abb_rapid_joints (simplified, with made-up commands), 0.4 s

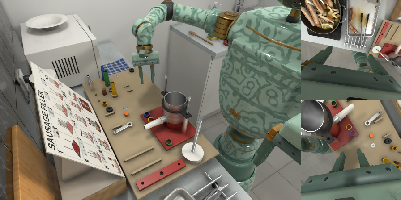R joints 97 72 -91 116 -105 89 -54, 416 -287 214, 9 31 -94, 94 -33 -2, 37. L joints 137 46 -115 81 162 -128 77, 477 324 412, 0 0 -100, 0 -100 0, 110. Torso joints 417. Base. Camera 741 335 730, -35 -65 -67, -87 48 -1
T_ROB_R: MoveAbsJ [97.2,72.1,-91.4,115.6,-104.6,88.8,-54.2], v10, fine, tool0;
T_ROB_R: g_MoveTo 37.1;
T_ROB_L: MoveAbsJ [136.6,46.1,-114.8,81.3,162.5,-127.6,77.1], v10, fine, tool0;
T_ROB_L: g_MoveTo 110.0;
Set_torso [416.9];
Set_base [0.0,0.0,0.0];

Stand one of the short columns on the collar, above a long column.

T_ROB_R: MoveAbsJ [97.8,72.1,-91.5,103.4,-114.4,92.6,-38.5], v300, fine, tool0;
Set_base [0.0,0.1,0.0];
